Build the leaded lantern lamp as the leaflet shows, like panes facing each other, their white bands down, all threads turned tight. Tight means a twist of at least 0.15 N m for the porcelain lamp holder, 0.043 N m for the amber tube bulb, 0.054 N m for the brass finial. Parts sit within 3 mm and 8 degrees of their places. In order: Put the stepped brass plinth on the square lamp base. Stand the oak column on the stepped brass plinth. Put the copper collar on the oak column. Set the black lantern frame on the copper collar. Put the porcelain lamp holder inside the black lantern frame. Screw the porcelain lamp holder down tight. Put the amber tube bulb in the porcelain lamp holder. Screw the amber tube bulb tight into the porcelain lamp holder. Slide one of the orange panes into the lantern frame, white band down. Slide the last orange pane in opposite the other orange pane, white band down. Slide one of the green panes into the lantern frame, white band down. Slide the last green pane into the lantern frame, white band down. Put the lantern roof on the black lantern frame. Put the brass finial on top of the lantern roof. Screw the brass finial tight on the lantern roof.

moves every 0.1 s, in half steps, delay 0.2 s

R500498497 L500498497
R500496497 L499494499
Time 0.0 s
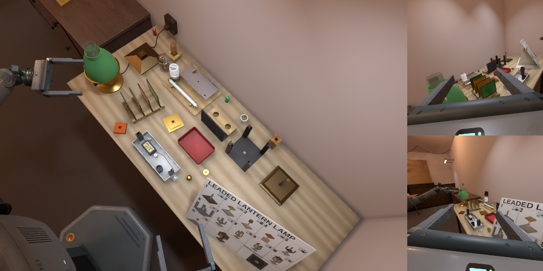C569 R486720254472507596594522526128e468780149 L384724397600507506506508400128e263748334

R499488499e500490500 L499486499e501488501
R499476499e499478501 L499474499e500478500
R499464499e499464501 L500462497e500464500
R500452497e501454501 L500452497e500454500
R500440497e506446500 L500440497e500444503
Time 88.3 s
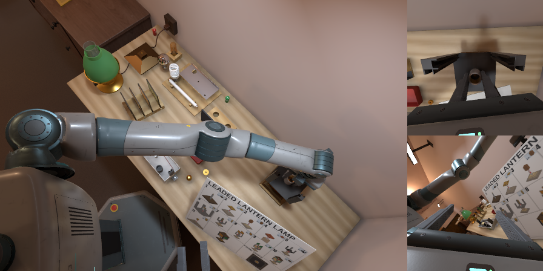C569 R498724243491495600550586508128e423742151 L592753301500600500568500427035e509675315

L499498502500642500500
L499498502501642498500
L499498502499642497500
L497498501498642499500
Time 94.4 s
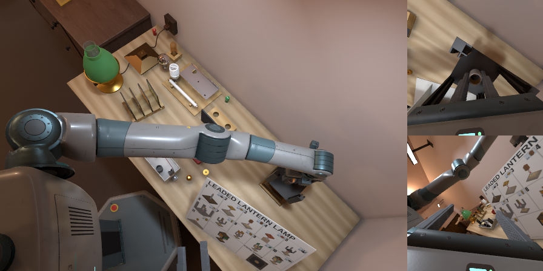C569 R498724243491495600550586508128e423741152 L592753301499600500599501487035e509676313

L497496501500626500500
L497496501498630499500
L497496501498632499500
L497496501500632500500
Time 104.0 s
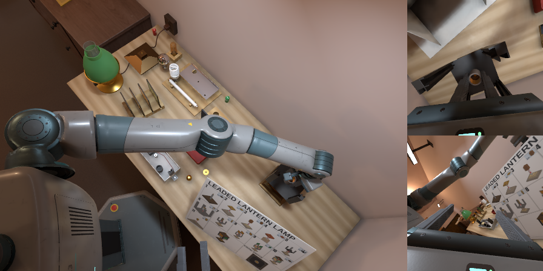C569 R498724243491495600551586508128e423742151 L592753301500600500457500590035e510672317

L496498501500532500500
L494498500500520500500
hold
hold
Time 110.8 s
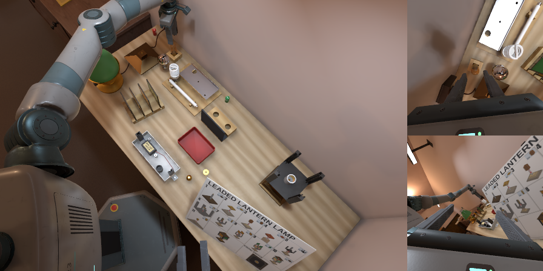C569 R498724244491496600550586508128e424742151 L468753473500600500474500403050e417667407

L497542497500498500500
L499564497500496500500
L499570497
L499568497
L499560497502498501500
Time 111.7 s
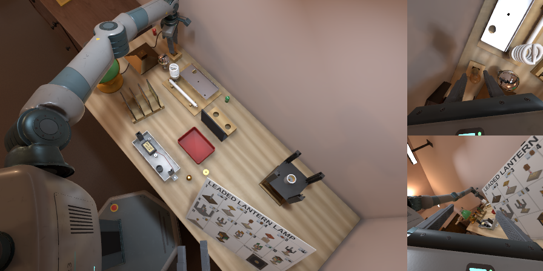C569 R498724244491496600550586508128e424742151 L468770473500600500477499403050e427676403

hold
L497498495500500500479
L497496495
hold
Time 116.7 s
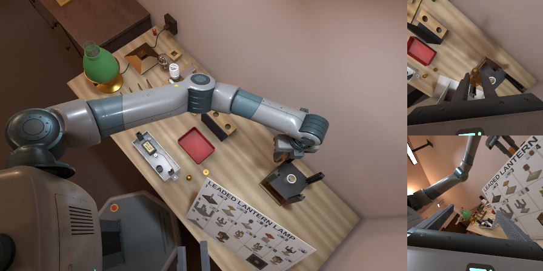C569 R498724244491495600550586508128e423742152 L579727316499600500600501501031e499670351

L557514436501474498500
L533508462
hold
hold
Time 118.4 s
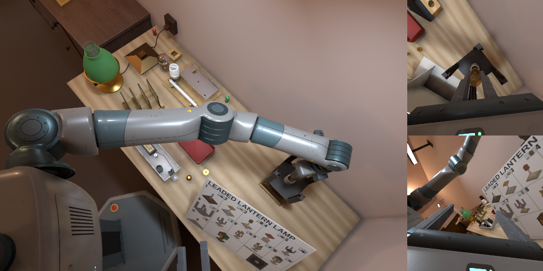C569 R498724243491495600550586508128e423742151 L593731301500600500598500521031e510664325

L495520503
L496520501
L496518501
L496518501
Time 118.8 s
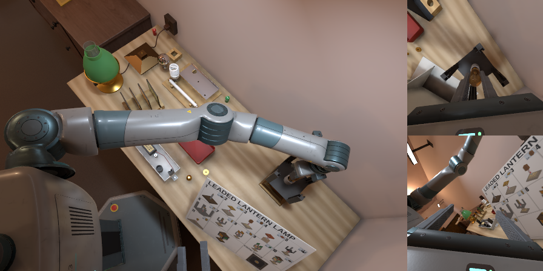C569 R498724243491495600550586508128e423742151 L592733301500600500598500521031e510666324

L496518501
L496518501
hold
hold
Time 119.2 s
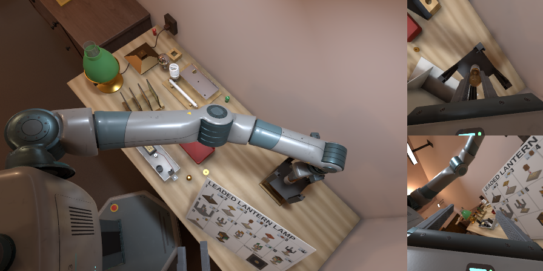C569 R498724243491495600550586508128e423742151 L592737301500600500598500521031e510667324

L496500501
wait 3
L496500501500506500500
L496500501500542500500
L496500501500584500500
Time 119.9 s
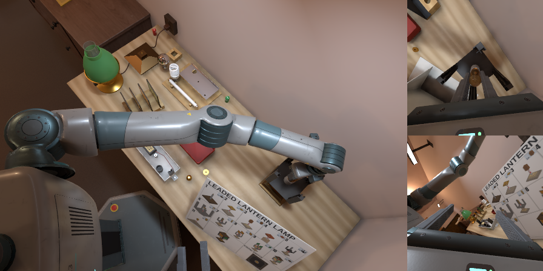C569 R498724243491495600550586508128e423742151 L592738301500600500598500521031e510668323

L496500501500616500500
L496500501500628500500
L496500501500630500500
L496500501500632500500
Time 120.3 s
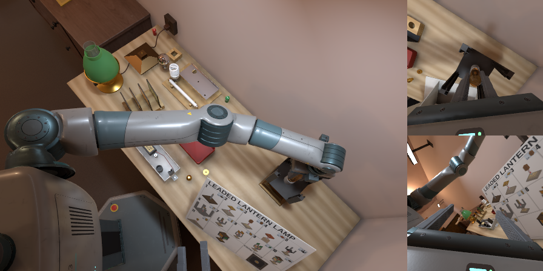C569 R498724244491495600550586508128e423742152 L593738301500600500596500474031e510667324

L496500501500632500500
L496500501500632500500
L496500501500632500500
L496500501500632500500
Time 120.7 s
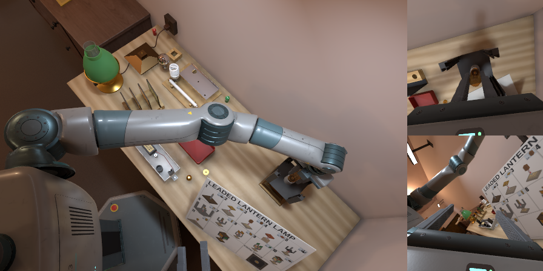C569 R498724243491495600550586508128e423742152 L593738301500600500551500414031e510665324

L496500501500632500500
L496500501500632500500
L496500501500632500500
L496500501500632500500
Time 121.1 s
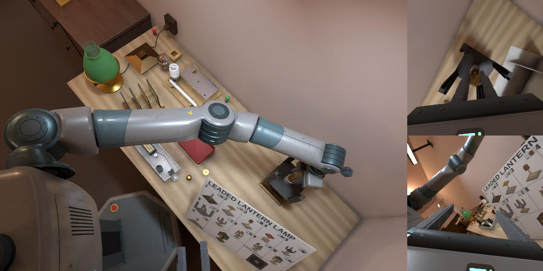C569 R498724243491495600550586508128e423742152 L593738301500600500477500403031e511664324

L496500501500634500500
L496500501500634500500e500502492
L496500501500632500500
L496500501500632500500
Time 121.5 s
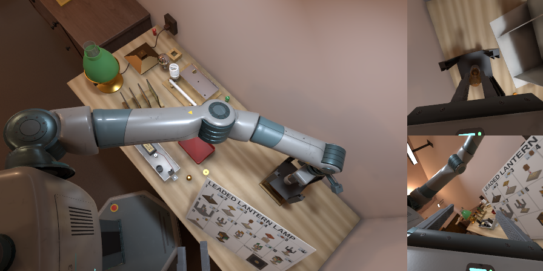C569 R498724243491495600550586508128e423742151 L593738301500600500415500447031e511663325

L496500501500632500500
L496500501500632500500
L496500501500632500500
L496500501500632500500
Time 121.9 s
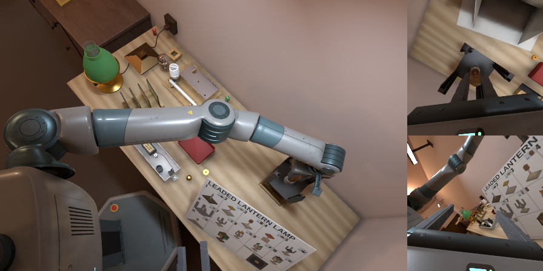C569 R498724243491495600550586508128e423742152 L592738301500600500402500521031e511663325

L496500501500632500500
L496500501500632500500
L496500501500632500500
L496500501500626500500
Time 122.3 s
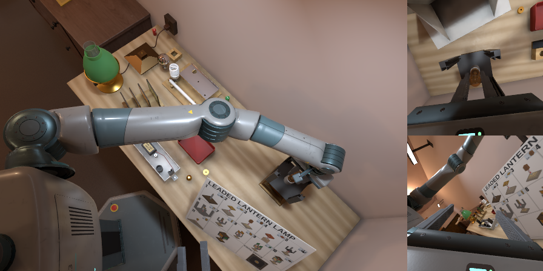C569 R498724243491495600550586508128e423742152 L592738301500600500445500583031e511662325

L496500501500590500500
L496500501500550500500
hold
hold
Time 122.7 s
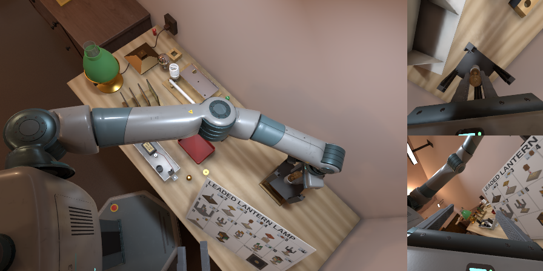C569 R498724243491495600550586508128e423742152 L592738301500600500506500600031e511661326

hold
hold
L496500501500498500511
hold
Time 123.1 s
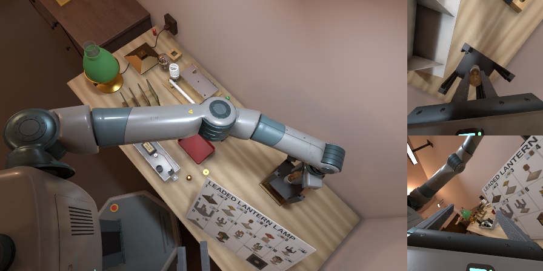C569 R498724243491495600550586508128e423742152 L592738301500600500512500599031e511661326

hold
hold
L497496501500474500500
L497496501500432500500
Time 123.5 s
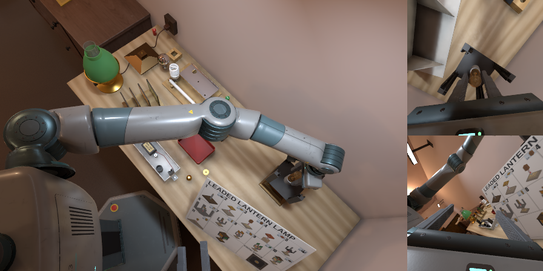C569 R498724244491495600550586508128e423742152 L592739301500600500511500599042e511661326

L496498501500392500500
L496498501500370500500
L496498501500362500500
L497498501500360500500e497510489
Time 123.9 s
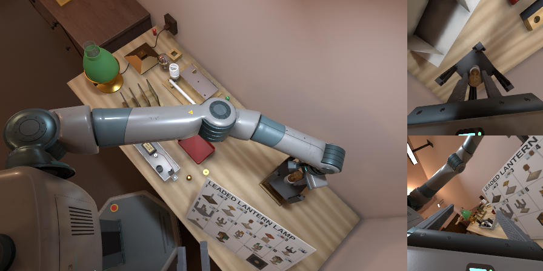C569 R498724243491495600550586508128e423742151 L592739301500600500470500596042e511661325

L496498499500360500500
L496498499500360500500
L496498501501360498500
L497498501501360498500
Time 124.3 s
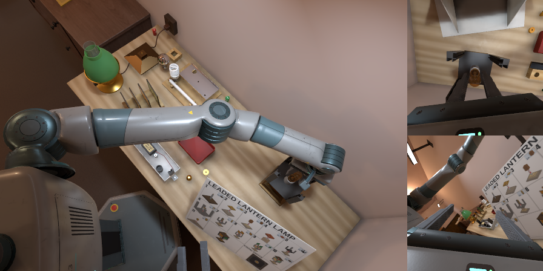C569 R498724243491495600550586508128e423741151 L592739301499600500410500544042e511662325

L497498501501360498500
L497496501500360500500
L496496501500360500500
L496498501500360500500
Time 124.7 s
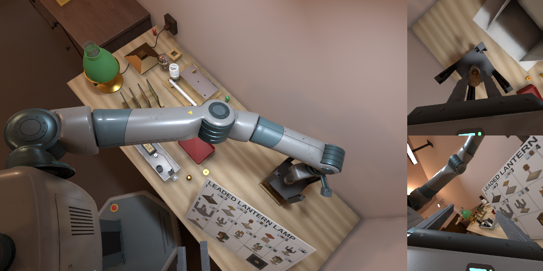C569 R498724244491495600550586508128e423741151 L592739301500600500407500464042e511663325

L496498501501360498500
L497498501501360498500
L497498503501360498500e499512491
L496498501498360499500
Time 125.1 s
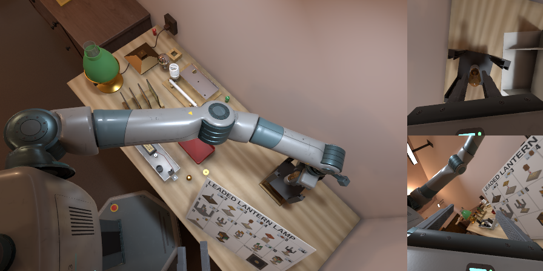C569 R498724243491495600550586508128e423741151 L592739301500600500462500407042e511664324

L496498501498360499500
L497498501500360500500
L497498501500358500500
L496498501500358500500
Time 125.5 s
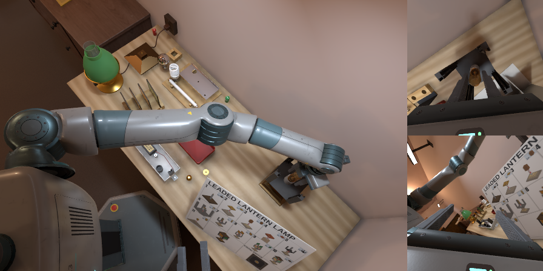C569 R498724243491495600550586508128e423741152 L592739301500600500542500409042e510666324

L496498501500360500500
L496498501500360500500
L496498501500360500500
L496498501500360500500
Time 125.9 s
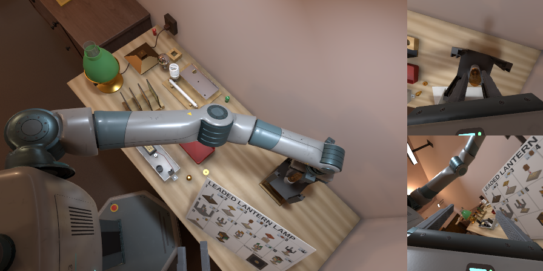C569 R498724243491495600550586508128e423741152 L592739301500600500595500469042e510667324

L497498501500360500500
L497498501500360500500
L497496501500384500500e501508484
L496496501500428500500
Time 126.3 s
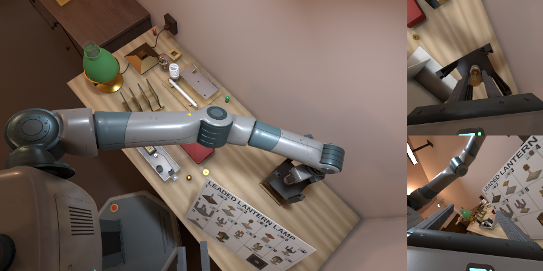C569 R498724243491495600550586508128e423741152 L592739301500600500587500548042e510668323

hold
L496498501500490500500
L496498501500498500487
hold
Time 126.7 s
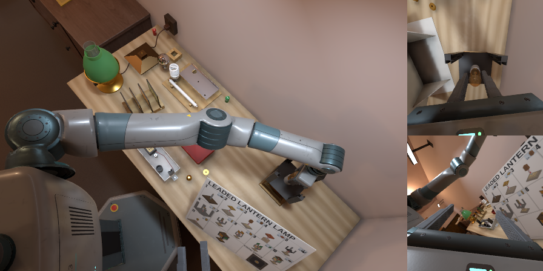C569 R498724243491495600550586508128e423742151 L592739301500600500560500580042e510670322

hold
hold
L496498501500524500500
L496498501500568500500
L496498501500608500500
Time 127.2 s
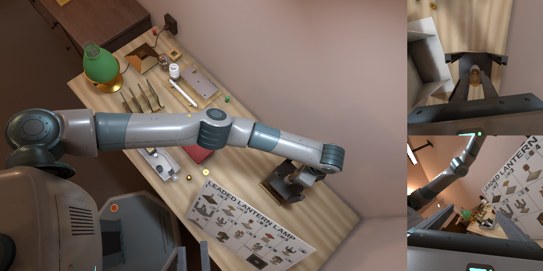C569 R498724244491495600550586508128e423742151 L592739301500600500560500580031e509670322

L496498501500630500500
L496500501500638500500
L496500501500640500500
L496500501500642500500
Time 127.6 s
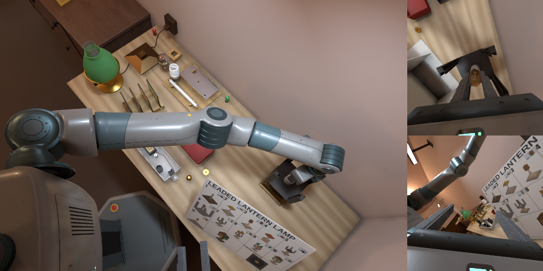C569 R498724244491495600550586508128e423742151 L592739301500600500591500541031e510668323

L496500501500642500500
L496500501500642500500
L496500501500642500500
L496498501500642500500
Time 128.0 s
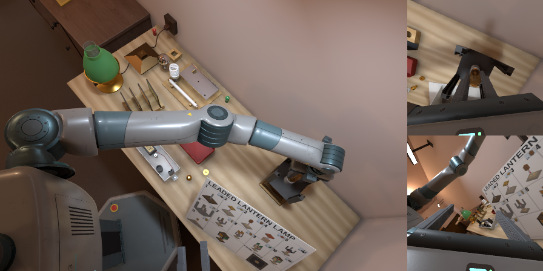C569 R498724244491495600550586508128e423742151 L592739301500600500592500461031e510667323

L496498501500640500500
L496498501500640500500
L496500501500640500500
L496500501500642500500
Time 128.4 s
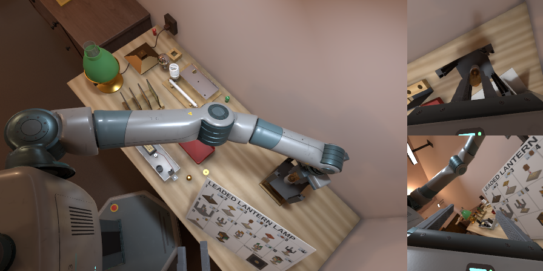C569 R498724244491495600550586508128e423742151 L593739301500600500533500406031e510665324

L496500501500642500500
L496498501500642500500
L496498501500642500500
L496498501500642500500
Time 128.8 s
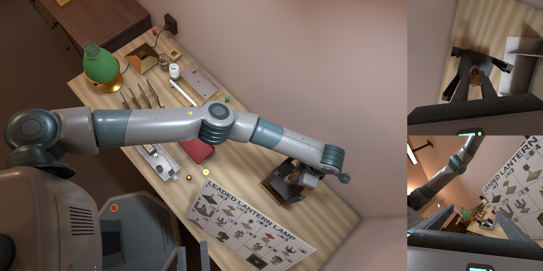C569 R498724243491495600550586508128e423742151 L593739301500600500453500412031e511664324

L496498501500640500500e500502492
L496498501500640500500
L496498501500640500500
L496498501500642500500
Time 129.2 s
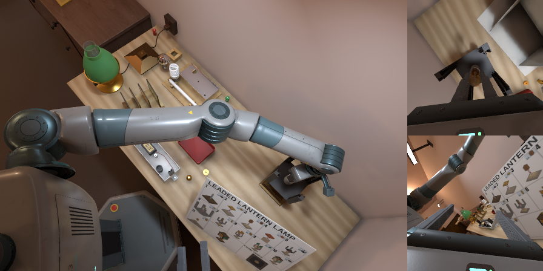C569 R498724243491495600550586508128e423742151 L592739301500600500403500475031e511663325

L496500501500642500500
L496500501500642500500
L496500501500642500500
L496498501500640500500
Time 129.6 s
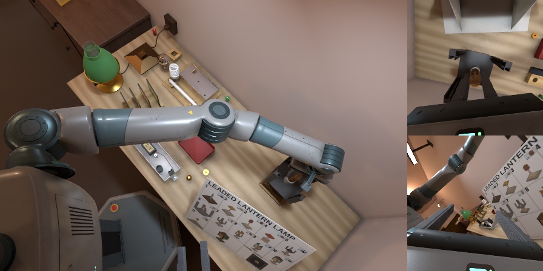C569 R498724243491495600550586508128e423741151 L592739301500600500416500554031e511663325

L496498501500640500500
L496498501500616500500
L496498501500574500500
hold
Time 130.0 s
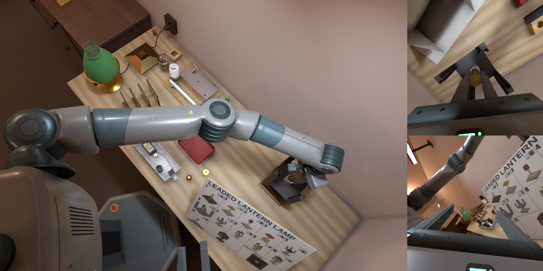C569 R498724243491495600550586508128e423741151 L592739301500600500482500598031e511662325

hold
hold
hold
L496498501500500500511
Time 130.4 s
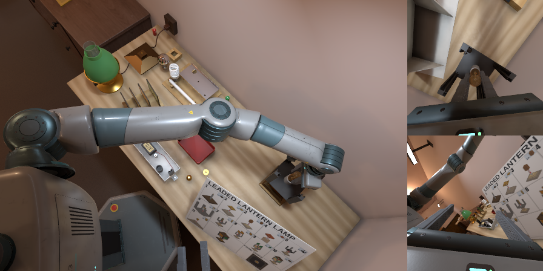C569 R498724243491495600550586508128e423741152 L592740301500600500514500599031e511661325

hold
hold
hold
L497498501500492500500
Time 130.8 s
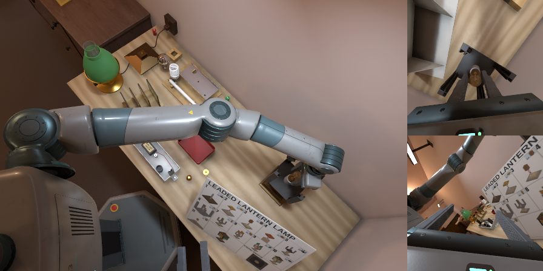C569 R498724243491495600550586508128e423741152 L592740301500600500515500599042e511661325

L497498501500454500500
L496498501500410500500
L496498501500378500500
L496498501500364500500
L496498501500360500500
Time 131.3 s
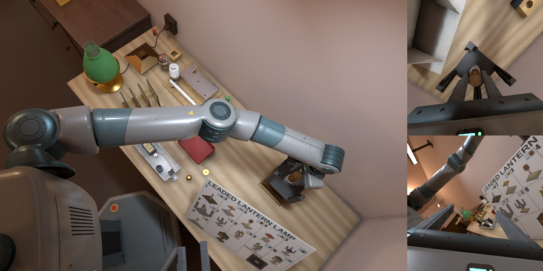C569 R498724243491495600550586508128e423741152 L592740301500600500492500600042e511662325

L496498501500360500500
L497498501500358500500e497512489
L497496501500358500500
L496498501500358500500
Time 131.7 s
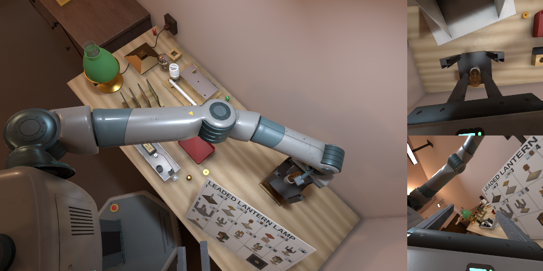C569 R498724243491495600550586508128e423741152 L592740301500600500423500564042e511662325

L496496501501360498500
L496498501501360498500
L497498503501358498500
L497498501500358500500
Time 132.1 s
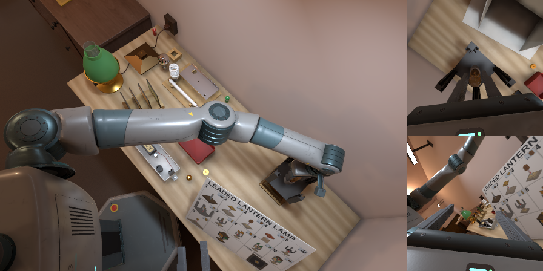C569 R498724243491495600550586508128e423742151 L592740301500600500401500487042e511664324

L497498501500358500500
L496498501500360500500
L496498501500360500500
L496498501501358498500
